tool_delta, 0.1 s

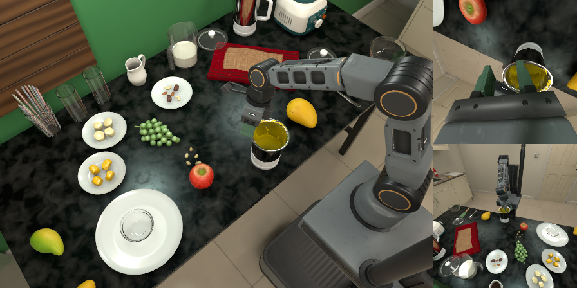R 91 857 563, -17 95 -25, 33 29 90, 42. Camera 1056, -1 86 51, 100 1 0

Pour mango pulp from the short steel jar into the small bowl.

R475542481500496487500
